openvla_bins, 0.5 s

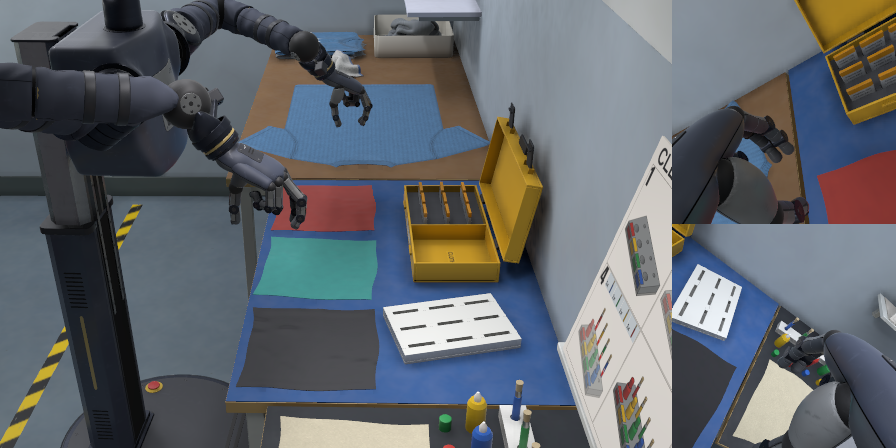R -112 -10 1274, 1 88 48, 100 2 -7, 79, tips 15 -1 124, 24 91 126, 6 95 125, -10 40 66, -22 39 60. L 36 -260 2013, 3 88 47, -97 13 -18, 44, tips 15 -17 125, 24 -76 125, 6 -77 126, -10 -40 66, -21 -39 59. Base. Camera 946, -1 -88 -48

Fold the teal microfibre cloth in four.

161 168 181 128 121 125 134 128 137 128 128 120 128 128 118 128 128 128 128 128 128 128 117 168 101 130 143 137 122 128 128 128 128 128 128 128 128 128 128 128 128 128 128 128 128 128 128
